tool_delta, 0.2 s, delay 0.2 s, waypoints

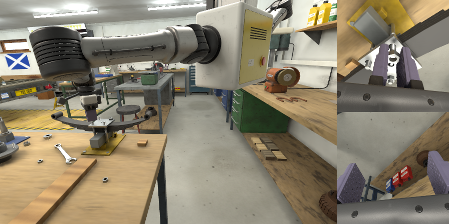R 381 47 1228, 0 100 0, 72 0 69, 94. L -345 235 701, 0 100 0, -56 0 83, 16. Base. Camera 383, -1 30 95, 100 4 0

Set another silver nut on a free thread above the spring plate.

R500500500 L500501506500500501484 B500500500
